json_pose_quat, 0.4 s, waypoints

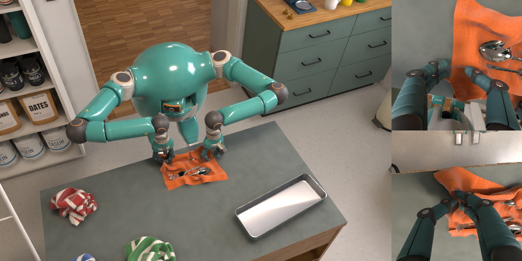R 390 -137 886, -1 0 -100, -1 100 0, 0, tips 0 -7 146, 12 5 148, -12 4 147. L 438 65 890, -1 1 -100, 24 -97 -1, 30, tips 0 24 145, 12 -23 147, -12 -23 147. Base. Camera 1274 -280 2101, -62 20 -76, 32 95 -1
{"right": {"position": [0.390, -0.137, 0.886], "rotation": [0.005, 0.006, -1.000, -0.002], "gripper": 0.000, "thumb": [0.000, -0.007, 0.146], "index": [0.012, 0.005, 0.148], "middle": [-0.012, 0.004, 0.147]}, "left": {"position": [0.438, 0.065, 0.890], "rotation": [0.006, -0.993, -0.118, 0.004], "gripper": 0.030, "thumb": [0.000, 0.024, 0.145], "index": [0.012, -0.023, 0.147], "middle": [-0.012, -0.023, 0.147]}, "base": [0.000, 0.000, 0.000]}

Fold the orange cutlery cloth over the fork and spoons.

{"right": {"rotation": [0.003, 0.005, -1.000, -0.003], "thumb": [0.000, 0.016, 0.133], "index": [0.012, -0.016, 0.137], "middle": [-0.012, -0.014, 0.137]}, "left": {"position": [0.438, 0.062, 0.879], "rotation": [0.005, -0.996, -0.094, 0.004], "gripper": 0.031, "thumb": [0.000, 0.025, 0.145]}}
